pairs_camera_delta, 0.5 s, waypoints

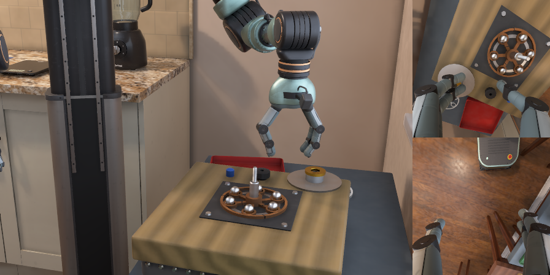R -447 48 932, -1 94 33, 99 -5 16, 126, tips 0 -75 146, 12 74 147, -12 74 147. L 165 22 1052, -1 94 33, -99 4 -14, 55, tips 0 36 145, 12 -36 146, -12 -35 146. Base. Camera 561, 1 -94 -33

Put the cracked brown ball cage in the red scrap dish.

R: position x=+0 y=+0 z=+0 rotation rx=-0.1 ry=+0.0 rz=-0.1 | L: position x=-72 y=+11 z=-58 rotation rx=+0.1 ry=+0.0 rz=+0.1 grip=-1 thumb thumb_x=+0 thumb_y=+1 thumb_z=+0 index index_x=+0 index_y=+0 index_z=+0 middle middle_x=+0 middle_y=+0 middle_z=+0 | base forward=+0 left=+0 turn_left=+0.0
